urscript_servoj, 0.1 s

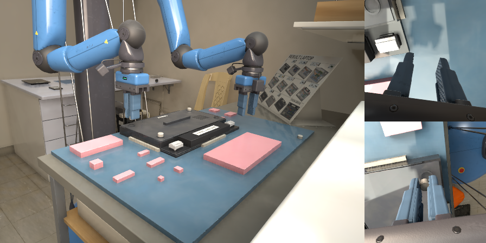R joints -19 -15 127 0 -111 -72, 314 -135 74, 0 0 -100, -100 -1 0, 13. L joints -2 14 93 0 -108 -19, 517 198 70, -1 0 -100, 36 93 0, 34. Torso joints 751. Base. Camera 879 -573 277, -62 73 -30, 75 66 5
servoj([-0.3333, -0.2694, 2.2149, -0.0008, -1.9453, -1.2502]) # right
rq_move(219) # right
servoj([-0.0383, 0.2480, 1.6302, 0.0016, -1.8840, -0.3302]) # left
rq_move(161) # left
set_torso([0.751])
set_base([0.000, 0.000, 0.0000])

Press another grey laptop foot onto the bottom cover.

servoj([-0.3354, -0.2755, 2.2199, 0.0021, -1.9464, -1.2475]) # right
rq_move(254) # right
servoj([0.0000, 0.4185, 1.3775, 0.0061, -1.7936, -0.3241]) # left
